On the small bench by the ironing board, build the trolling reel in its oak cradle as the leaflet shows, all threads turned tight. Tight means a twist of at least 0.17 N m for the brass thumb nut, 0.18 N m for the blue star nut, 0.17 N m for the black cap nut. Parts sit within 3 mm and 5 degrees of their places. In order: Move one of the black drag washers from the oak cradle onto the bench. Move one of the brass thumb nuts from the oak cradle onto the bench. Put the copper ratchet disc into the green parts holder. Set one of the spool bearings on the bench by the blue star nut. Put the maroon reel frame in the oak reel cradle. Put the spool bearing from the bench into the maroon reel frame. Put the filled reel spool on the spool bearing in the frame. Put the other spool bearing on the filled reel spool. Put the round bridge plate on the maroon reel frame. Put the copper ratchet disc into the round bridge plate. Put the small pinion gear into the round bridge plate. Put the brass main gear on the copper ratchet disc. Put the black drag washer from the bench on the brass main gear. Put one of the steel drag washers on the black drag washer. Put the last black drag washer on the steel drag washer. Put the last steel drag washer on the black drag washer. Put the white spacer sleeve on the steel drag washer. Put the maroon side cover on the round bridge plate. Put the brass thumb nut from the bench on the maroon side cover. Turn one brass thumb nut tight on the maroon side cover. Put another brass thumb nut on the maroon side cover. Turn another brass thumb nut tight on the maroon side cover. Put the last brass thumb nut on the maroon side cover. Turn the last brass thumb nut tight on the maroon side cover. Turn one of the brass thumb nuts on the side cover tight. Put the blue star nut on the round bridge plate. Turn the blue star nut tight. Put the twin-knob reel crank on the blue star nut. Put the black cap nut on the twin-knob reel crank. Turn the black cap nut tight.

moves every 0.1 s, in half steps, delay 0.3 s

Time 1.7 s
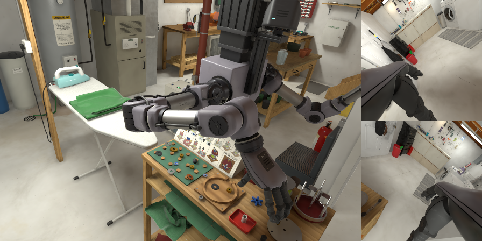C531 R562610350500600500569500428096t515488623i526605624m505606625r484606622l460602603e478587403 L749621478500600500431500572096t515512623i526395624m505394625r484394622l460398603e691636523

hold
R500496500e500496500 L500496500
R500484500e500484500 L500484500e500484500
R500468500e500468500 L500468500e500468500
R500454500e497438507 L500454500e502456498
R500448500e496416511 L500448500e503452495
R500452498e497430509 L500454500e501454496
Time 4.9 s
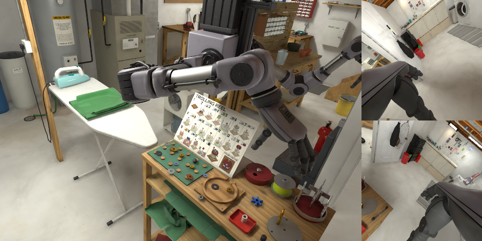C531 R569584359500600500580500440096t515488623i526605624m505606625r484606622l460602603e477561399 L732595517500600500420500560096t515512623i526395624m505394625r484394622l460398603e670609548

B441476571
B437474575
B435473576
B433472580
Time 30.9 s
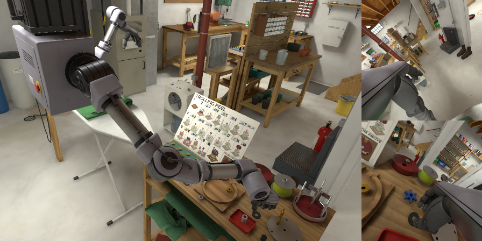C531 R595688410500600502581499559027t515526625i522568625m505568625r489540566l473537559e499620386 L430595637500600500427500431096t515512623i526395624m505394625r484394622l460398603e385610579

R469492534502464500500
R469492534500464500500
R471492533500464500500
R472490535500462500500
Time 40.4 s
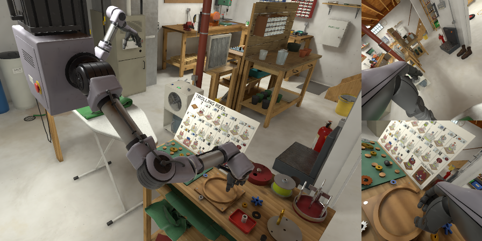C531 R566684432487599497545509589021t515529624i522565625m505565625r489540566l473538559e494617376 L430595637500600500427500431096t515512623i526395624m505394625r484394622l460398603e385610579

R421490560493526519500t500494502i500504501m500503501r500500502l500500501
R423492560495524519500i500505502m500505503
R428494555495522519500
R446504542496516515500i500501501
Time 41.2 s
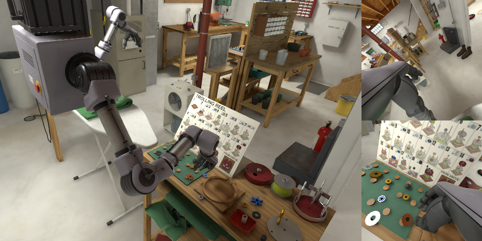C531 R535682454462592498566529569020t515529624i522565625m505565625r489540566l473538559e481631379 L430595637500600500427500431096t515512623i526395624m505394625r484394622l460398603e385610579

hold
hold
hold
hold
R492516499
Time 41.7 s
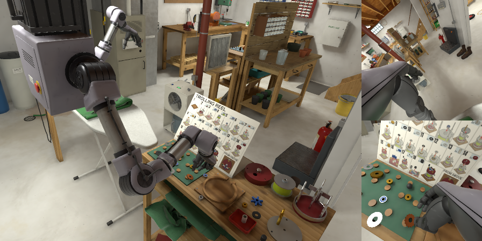C531 R534683455461592498566530569020t515529624i522565625m505565625r489540566l473538559e479634382 L430595637500600500427500431096t515512623i526395624m505394625r484394622l460398603e385610579

R486532498502502498500
R479542497
R479540497502502498500
R484532499
R488524500
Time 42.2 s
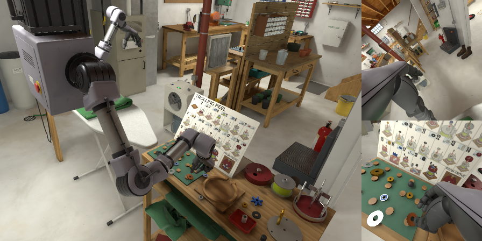C531 R532687455462592499567529568020t515529624i522565625m505565625r489540566l473538559e477635382 L430595637500600500427500431096t515512623i526395624m505394625r484394622l460398603e385610579

R496512501
hold
hold
Rt500504500i500496500
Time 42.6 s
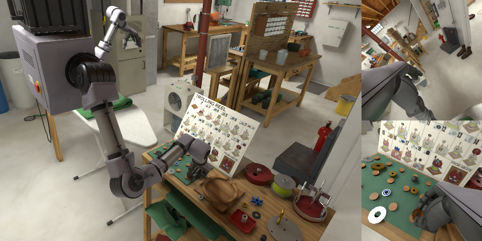C531 R529694455462593499568528568020t515529624i522565625m505564625r489540566l473538559e472638383 L430595637500600500427500431096t515512623i526395624m505394625r484394622l460398603e385610579

Rt500505500i499494500
hold
Rt500502500i500499500m500499500
Rt501507498i500497498m500497499r500500499
Rt501508497r500500497l500500498
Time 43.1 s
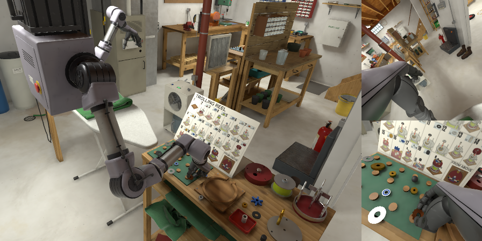C531 R530694455462593499568528568018t515530624i522562626m505564625r489540566l473538559e471639383 L430595637500600500427500431096t515512623i526395624m505394625r484394622l460398603e385610579

Rt501509498i500495499m500496499
Rt501509498m500495499r500500497l500500498
Rt501511497i500495499r500500497l500500498
Rt501512497i500495498m500494498l500500498
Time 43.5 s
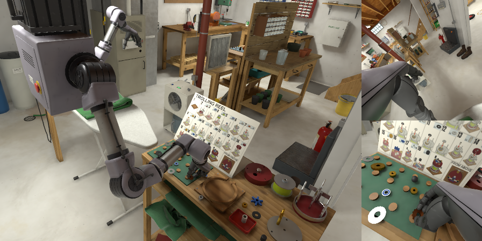C531 R530693455462593499568528568016t515531624i522560625m505563625r489540564l473538558e471639383 L430595637500600500427500431096t515512623i526395624m505394625r484394622l460398603e385610579

Rr500500497l500500498
R498492500
R498472500r500501497l500501498
R495454507502494498500
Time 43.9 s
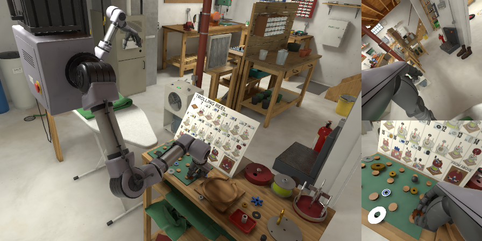C531 R530693455462593499568528568015t515531625i522560625m505563626r489540561l473538556e471639383 L430595637500600500427500431096t515512623i526395624m505394625r484394622l460398603e385610579

R485452519503486493500
R472464535504480489500r500501498l500501498
R461480547506472485500
R458492554507468483500
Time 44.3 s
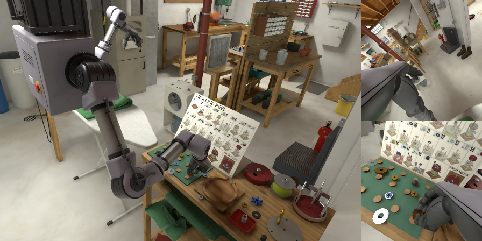C531 R529687456464593499566527570015t515531625i522560625m505563626r488541558l473539553e473636381 L430595637500600500427500431096t515512623i526395624m505394625r484394622l460398603e385610579

R457498556507466483500
R457498556507466483500
R456498554505466483500
R456498552506468485500
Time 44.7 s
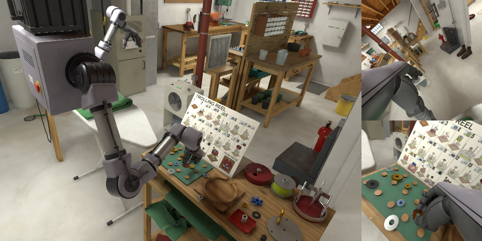C531 R521683465475597497553517583015t514531625i522560625m505563626r488542556l472540552e468642386 L430595637500600500427500431096t515512623i526395624m505394625r484394622l460398603e385610579

R455498556507466485500
R456500554507466483500
R458502552507468483500
R467514542506474487500
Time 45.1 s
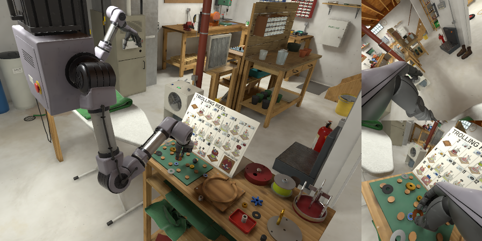C531 R513683477488599497533507594015t514531625i522560625m505563626r488542556l472540552e456651401 L430595637500600500427500431096t515512623i526395624m505394625r484394622l460398603e385610579

R480534524503484491500
R493538507
hold
hold
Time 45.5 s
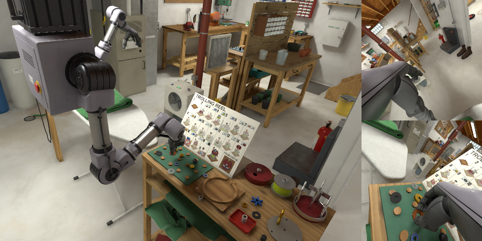C531 R505685487499600500513500599015t514531625i522560625m505563626r488542556l472540552e443655415 L430595637500600500427500431096t515512623i526395624m505394625r484394622l460398603e385610579

hold
hold
hold
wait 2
R500514500498500502500
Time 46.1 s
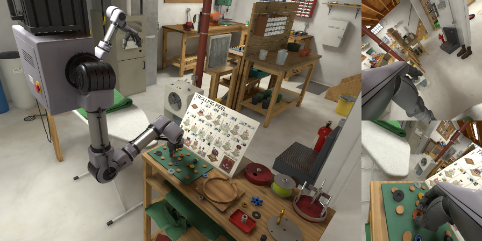C531 R505689487500600500512500599015t514531625i522560625m505563626r488542556l472540552e441655417 L430595637500600500427500431096t515512623i526395624m505394625r484394622l460398603e385610579

R500528502499500506500
R500528502
R500520500r500501500l500501499
R500512500t501509497i500497499m500496498r500500502l500500501
Rt501503499i500502500m500499499r500499505l500499504
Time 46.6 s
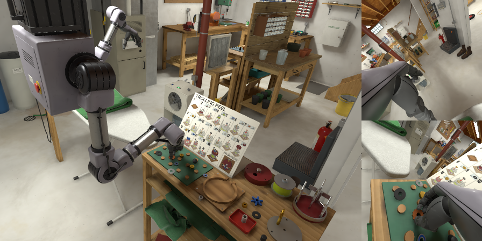C531 R505693487497600499512501599015t514531625i522560625m505563626r488542556l472540552e441655417 L430595637500600500427500431096t515512623i526395624m505394625r484394622l460398603e385610579

Rt501499500i500505501m500501500r500499505l501497508
Rt501498500i500505500m500501500r500498507l501498506
Rt500497500m500501500r500499505l500499504
Rt500497500r500499504
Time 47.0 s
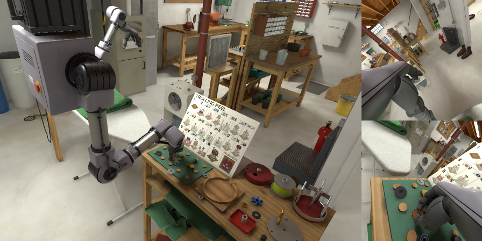C531 R505695487497600499512501599016t515531624i522561625m505564625r488541559l473539554e442655416 L430595637500600500427500431096t515512623i526395624m505394625r484394622l460398603e385610579

Rr500500502
Rt500499500
hold
Rt500501500
hold
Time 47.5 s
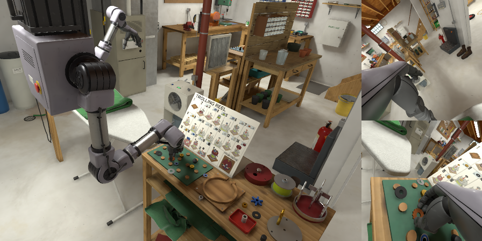C531 R505695487497600499512501599021t515528624i522565625m505565625r489540566l473538559e442655417 L430595637500600500427500431096t515512623i526395624m505394625r484394622l460398603e385610579

hold
R500484500
R500470500
R502464500
R500468500
R500478500
hold
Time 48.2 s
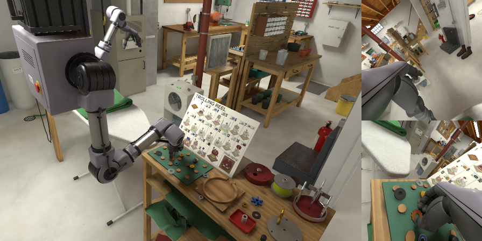C531 R505692487497600499512501599021t515529624i522565625m505565625r489540566l473538559e442655417 L430595637500600500427500431096t515512623i526395624m505394625r484394622l460398603e385610579

hold
hold
Rt500499501i500502501m500499499
Rt499490502i501512503m500492494
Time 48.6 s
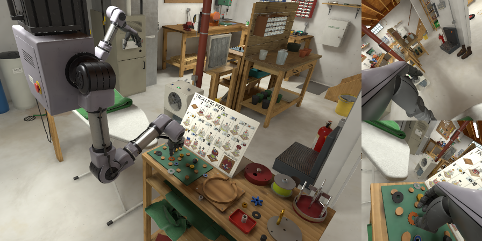C531 R505687487497600499512501599021t515529624i522565625m505565625r489540566l473538559e443655417 L430595637500600500427500431096t515512623i526395624m505394625r484394622l460398603e385610579

Rt499476502i502526503m500481477
Rt500465499i503533499m500480461
Rt501469497i503527496m500488463
Rt501480496m500498474
Rm500500487
Rm500500493
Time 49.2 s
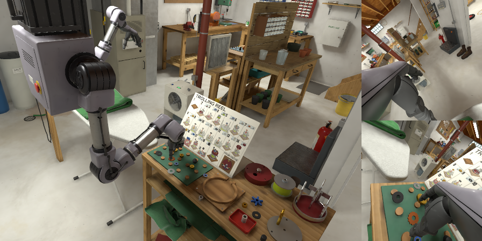C531 R505687487497600499512501599052t514502626i525594628m505544594r489540566l473538559e443655417 L430595637500600500427500431096t515512623i526395624m505394625r484394622l460398603e385610579

hold
Rt500499500
R502500500498502500500t500508502i500501500
R508498501500508500500t500512502i500498500
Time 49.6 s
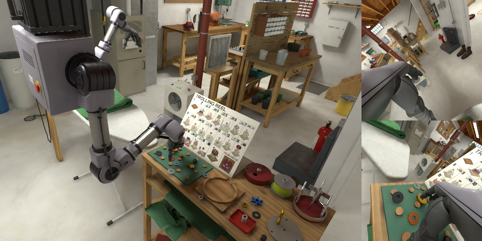C531 R505687487497600499512501599068t515488623i525600626m505543575r489540566l473538559e443655417 L430595637500600500427500431096t515512623i526395624m505394625r484394622l460398603e385610579

R516496499500518500500t500515501i500494499
R524496498500528498500t500512496i499491500
R528496499500534498500t500510491i499491497
R532494499500538498500t500510488i499491493
R532494499500538498500t500510487i499490488
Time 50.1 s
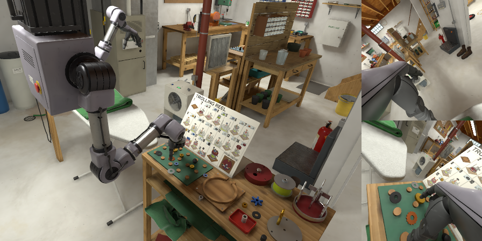C531 R507687487497600499518501598056t515499625i525597626m505543574r489540566l473538559e443655417 L430595637500600500427500431096t515512623i526395624m505394625r484394622l460398603e385610579

R532494499500538498500t500510491i499490486
R532494499500538498500t500510496i499490491
R532494499499538496500t500510499i499490495
R530494499499538496500t500506500i499490499
